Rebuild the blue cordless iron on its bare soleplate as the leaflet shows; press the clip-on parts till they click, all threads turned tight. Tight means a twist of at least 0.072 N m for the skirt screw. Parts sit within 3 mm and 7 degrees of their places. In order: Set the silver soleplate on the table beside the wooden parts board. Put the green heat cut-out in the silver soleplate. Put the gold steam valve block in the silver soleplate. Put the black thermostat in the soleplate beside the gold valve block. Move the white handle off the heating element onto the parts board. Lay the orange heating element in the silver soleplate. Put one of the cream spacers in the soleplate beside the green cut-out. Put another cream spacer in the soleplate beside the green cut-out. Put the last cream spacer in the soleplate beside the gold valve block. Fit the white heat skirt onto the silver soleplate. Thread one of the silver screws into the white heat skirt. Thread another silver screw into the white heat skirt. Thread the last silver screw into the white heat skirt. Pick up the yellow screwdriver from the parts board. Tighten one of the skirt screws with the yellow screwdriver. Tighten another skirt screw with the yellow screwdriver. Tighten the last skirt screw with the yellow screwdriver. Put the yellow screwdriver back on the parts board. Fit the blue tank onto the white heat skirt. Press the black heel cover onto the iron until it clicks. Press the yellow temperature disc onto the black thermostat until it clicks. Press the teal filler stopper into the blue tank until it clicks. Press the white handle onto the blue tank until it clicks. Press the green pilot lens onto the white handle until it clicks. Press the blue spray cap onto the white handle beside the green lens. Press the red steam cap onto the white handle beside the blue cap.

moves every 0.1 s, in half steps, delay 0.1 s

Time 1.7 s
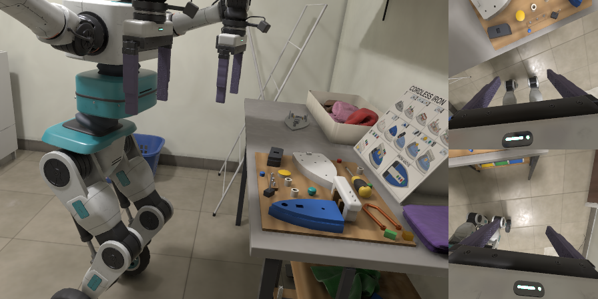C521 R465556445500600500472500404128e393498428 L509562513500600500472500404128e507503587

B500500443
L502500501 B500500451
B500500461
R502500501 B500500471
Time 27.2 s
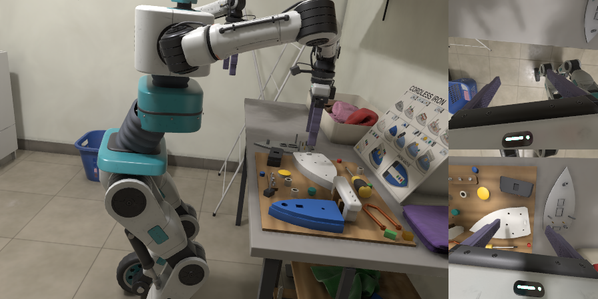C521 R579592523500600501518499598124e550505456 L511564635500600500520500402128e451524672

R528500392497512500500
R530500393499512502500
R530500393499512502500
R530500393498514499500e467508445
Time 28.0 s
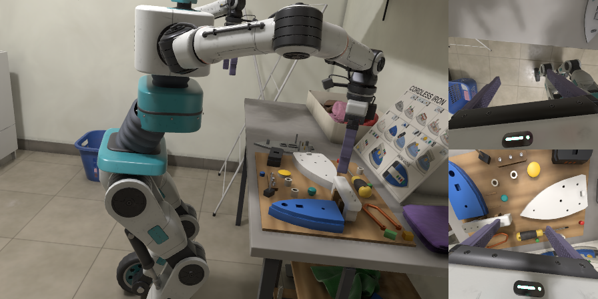C521 R592592476500600501537499593124e536510427 L511564635500600500520500402128e451523672

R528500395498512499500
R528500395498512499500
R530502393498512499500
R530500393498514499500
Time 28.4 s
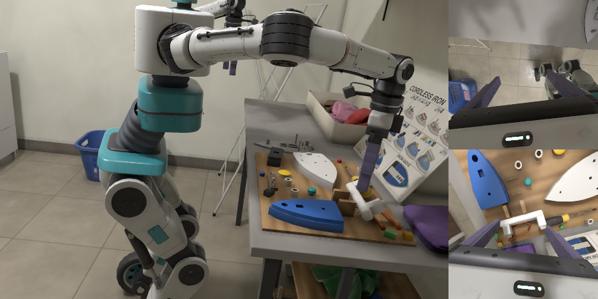C521 R598592452500600500545500589124e531513421 L511564635500600500520500402128e451523672

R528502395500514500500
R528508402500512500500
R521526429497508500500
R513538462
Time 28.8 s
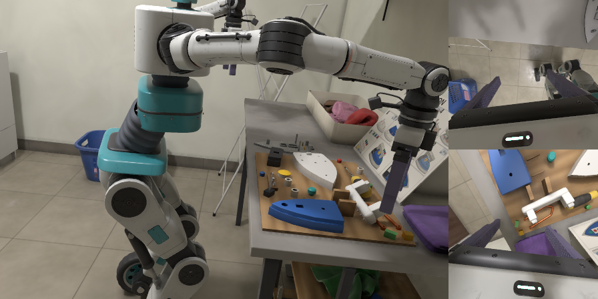C521 R604592429500600501554499584124e530516420 L511564635500600500520500402128e451523672

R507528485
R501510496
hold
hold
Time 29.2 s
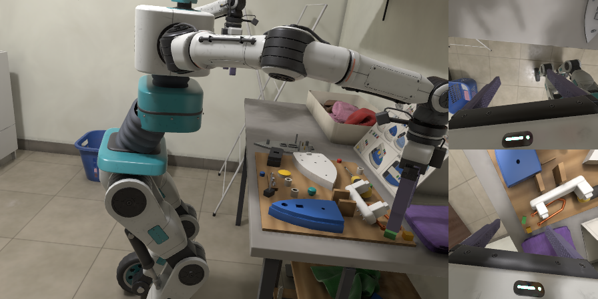C521 R606598424499600500555500584124e532519421 L511564635500600500520500402128e451523672

R502476501500502500460
R500458500500502500460e494478501
R500472503500502500460
R502498501500504500460
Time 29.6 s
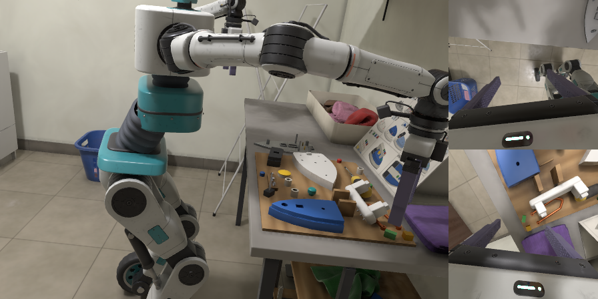C521 R606593424500600500556500583111e531516421 L511564635500600500520500402128e451523672

R501508498500504500460
R500504500500502500460
R499500502500502500460
R500500500500500500460
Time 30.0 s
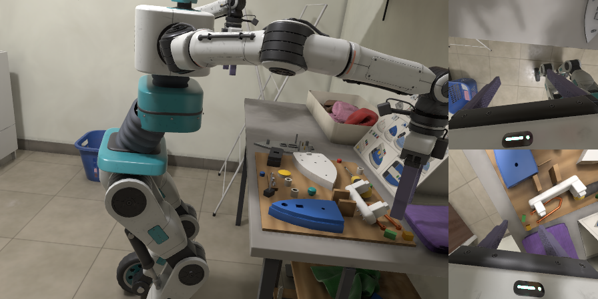C521 R606593424500600500558500582084e532516421 L511564635500600500520500402128e451523672

R500500500500500500466
hold
R500500500
hold
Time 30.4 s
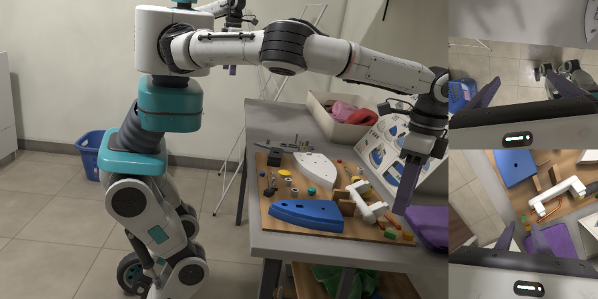C521 R606593424500600500558500581037e532516421 L511564635500600500520500402128e451523672

hold
hold
R500500500500494500500
R500500500500492500500
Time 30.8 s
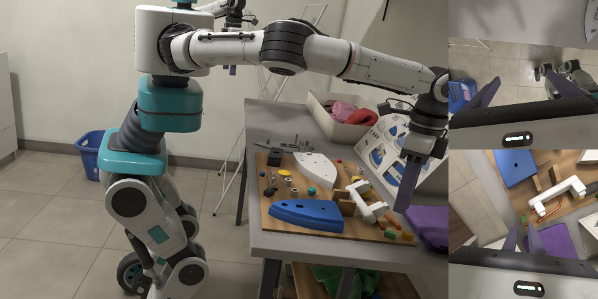C521 R606593424500600500558500582024e532516421 L511564635500600500520500402128e451523672

R500500500500494500500
hold
hold
R500502500500502500500
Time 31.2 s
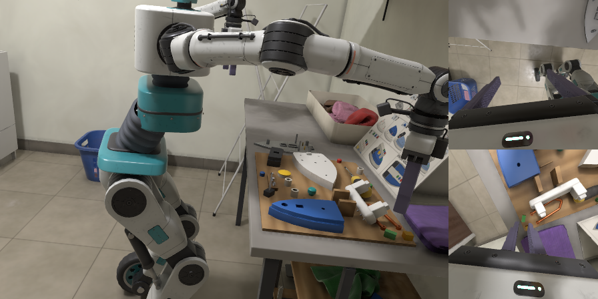C521 R606593424500600500554500584024e532516421 L511564635500600500520500402128e451523672

hold
R500500500500502500500
hold
hold
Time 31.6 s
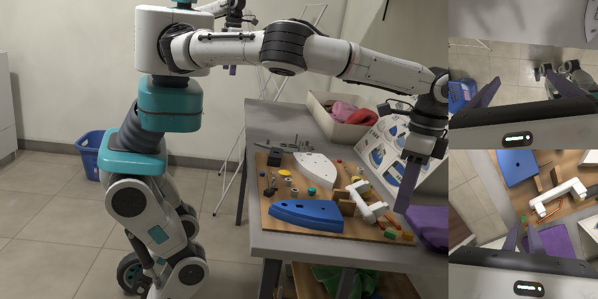C521 R606594424500600500555500583024e532516421 L511564635500600500520500402128e451523672

hold
R500500500500502500500
hold
hold
R500518500
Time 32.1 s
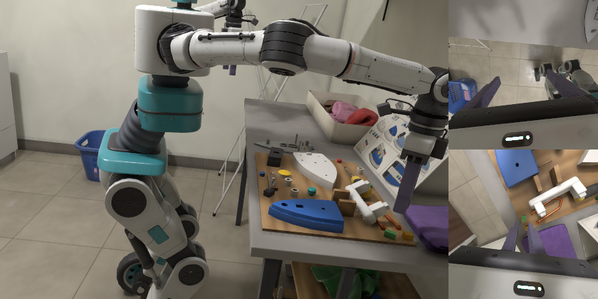C521 R606593424500600500556500583024e532516421 L511564635500600500520500402128e451523672

R502532501
R500526500
hold
R500500500
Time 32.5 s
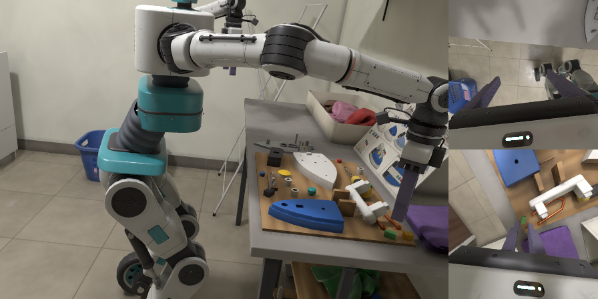C521 R606598424500600500556500583024e532518421 L511564635500600500520500402128e451523672

hold
R500504500
R500520500
R500540500500498500500
R502546501
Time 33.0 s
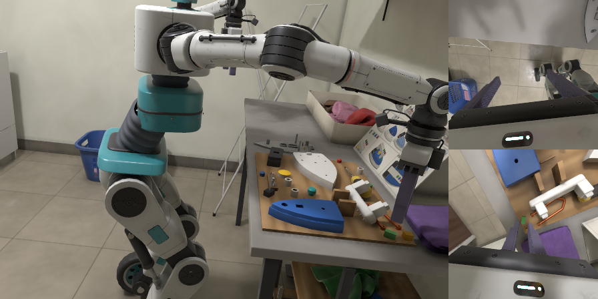C521 R606600424500600500556500583024e532519421 L511564635500600500520500402128e451523672

R502542501
R502532501
R500522500
R500510500
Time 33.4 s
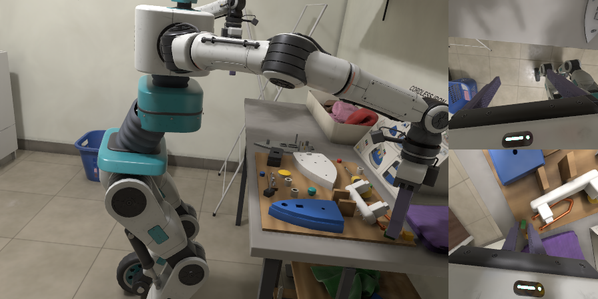C521 R606608424500600500555500583024e534522422 L511564635500600500520500402128e451523672

hold
hold
R500500500500500500476
hold
hold
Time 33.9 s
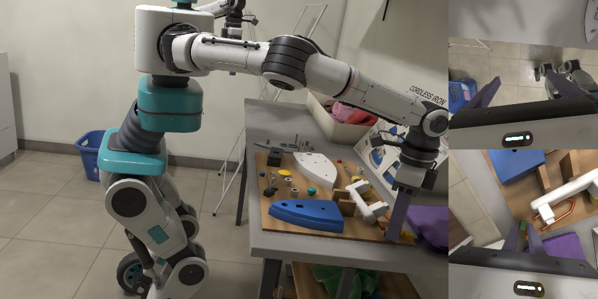C521 R606610424500600500555500583024e534523422 L511564635500600500520500402128e451523672

hold
hold
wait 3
R500470500
R499438502
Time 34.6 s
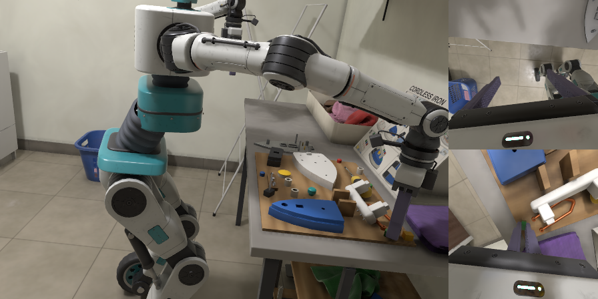C521 R606610424500600500555500583010e534523422 L511564635500600500520500402128e451523672

R498418519500492500500
R495418542500482500500
R490444569500468500500
R487474592500458500500
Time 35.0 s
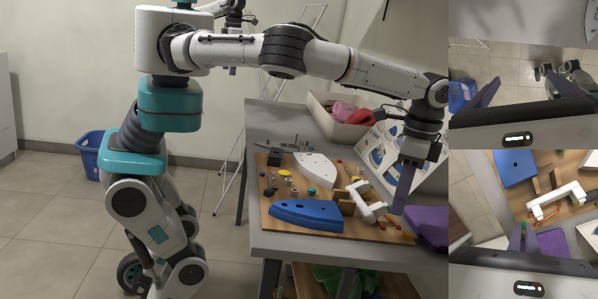C521 R606597427501600500552500586010e531517421 L511564635500600500520500402128e451523672

R487492605499454502500
R487498608500452503500
R486502607502452501500
R486502607503452500500
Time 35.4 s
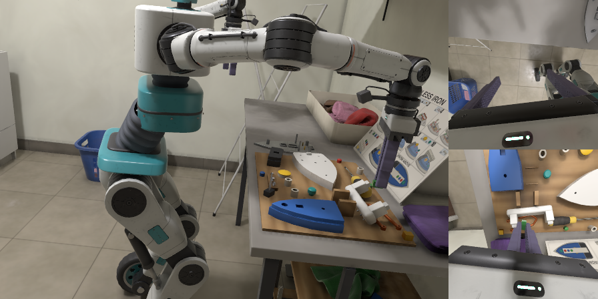C521 R603591451500600499518501598010e534514423 L511564635500600500520500402128e451523672

R486500607502452501500
R486500607502452501500
R487500608500452500500
R489500606501452498500
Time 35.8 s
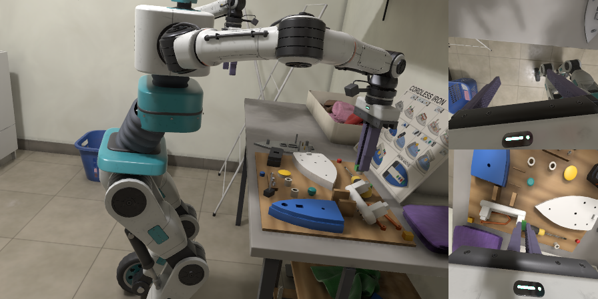C521 R600591474500600500481500598010e540513431 L511564635500600500520500402128e451523672

R486500607502452501500e532492556
R484500606502452501500e531490561
R487500605500454500500
R487500605501454498500
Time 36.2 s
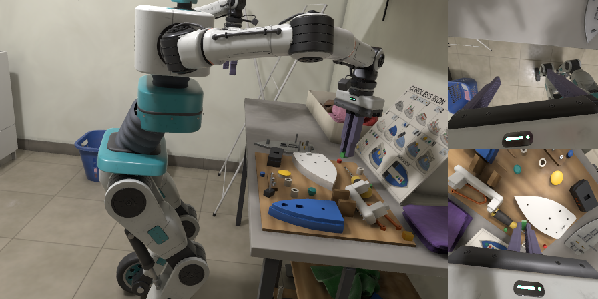C521 R597591498500600499446500584010e547512443 L511564635500600500520500402128e451523672

R487500608501452498500
R486500607500452500500
R486500607502452501500
R487502605502452501500
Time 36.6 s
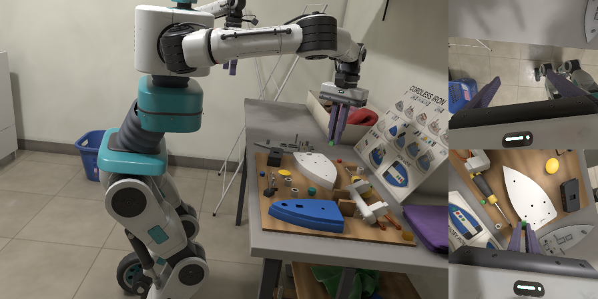C521 R594591521500600499420501560010e553512460 L511564635500600500520500402128e451523672

R489500606501452498500
R489500606501454498500
R488506604501454498500
R488514595501456498500
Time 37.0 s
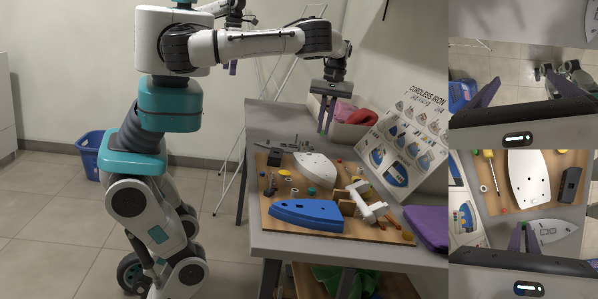C521 R591591545500600499404500527010e555515480 L511564635500600500520500402128e451523672

R491530565501470498500
R496542533501486498500
R500530513
R500510503
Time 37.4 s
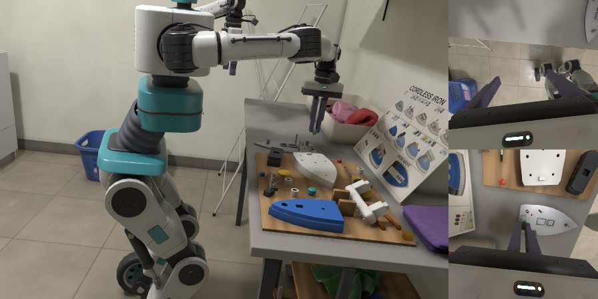C521 R589597560500600500400500504010e554520494 L511564635500600500520500402128e451523672

R500500500500500500500
hold
hold
R501526498
R501550498
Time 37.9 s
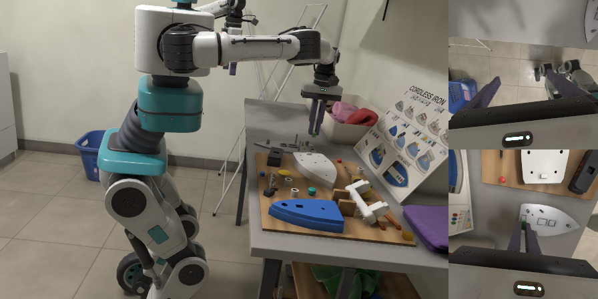C521 R589599560500600500400500503010e554521495 L511564635500600500520500402128e451523672

R500550500
R502534501e499510507
R500524500
R500518500
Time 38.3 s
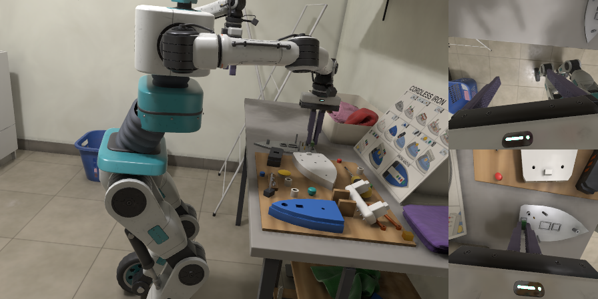C521 R589608560500600500400500503010e554525496 L511564635500600500520500402128e451523672

R498512499
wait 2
R500502500500500500510
R500502500500500500508
hold
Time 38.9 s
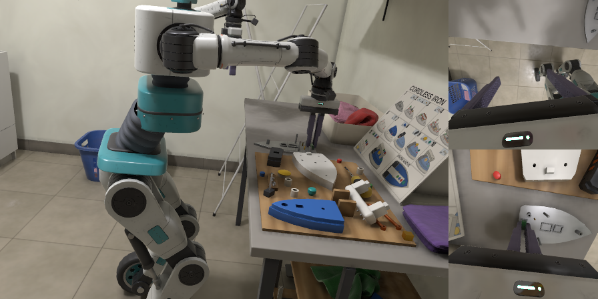C521 R589610560500600500400500503010e554526496 L511564635500600500520500402128e451524672

hold
hold
R500500500
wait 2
R500470500
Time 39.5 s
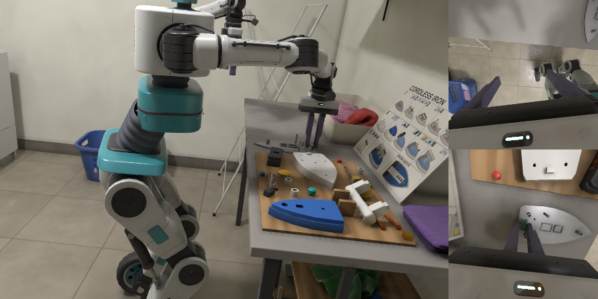C521 R589611560500600500400500503019e554526496 L511564635500600500520500402128e451524672

R500438497
R504418483500506500500
R507418462500512500500
R513442433499522502500
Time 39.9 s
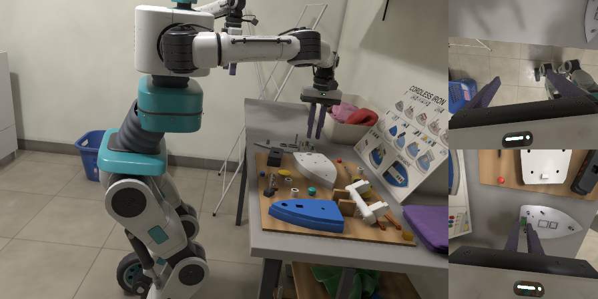C521 R590600558501600500400501505018e554520493 L511564635500600500520500402128e451524672

R517472409499532502500
R520492398502536501500
R520498395500536500500
R520500395499536502500
